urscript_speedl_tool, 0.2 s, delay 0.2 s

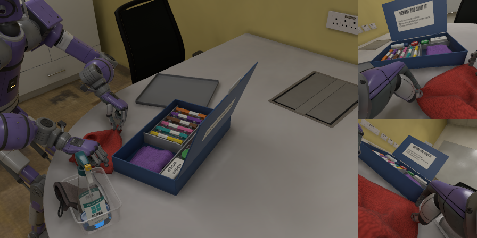R -304 824 955, 39 92 -4, 89 -39 -24, 9, tips 15 30 124, 15 65 125, 6 43 74, -10 40 66. L -276 808 1153, -8 94 -33, -99 -4 14, 0, tips 16 -39 124, 16 -55 125, 7 -45 63, -10 -43 56. Base. Camera 847, -2 56 83, 100 4 0

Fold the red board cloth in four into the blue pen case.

speedl(in_tool([0.006, -0.020, 0.000, 0.08, 0.02, 0.04]), a=5) # right
rq_move(220) # right
set_thumb([-0.001, -0.005, 0.003]) # right
set_index([0.000, 0.000, 0.000]) # right
set_middle([0.000, 0.000, 0.000]) # right
set_ring([0.000, 0.000, 0.000]) # right
speedl(in_tool([0.000, 0.000, 0.000, 0.00, 0.00, 0.00]), a=5) # left
rq_move(255) # left
set_thumb([0.000, 0.000, 0.000]) # left
set_index([0.000, 0.000, 0.000]) # left
set_middle([0.000, 0.000, 0.000]) # left
set_ring([0.000, 0.000, 0.000]) # left
set_base([0.000, 0.000, 0.00])
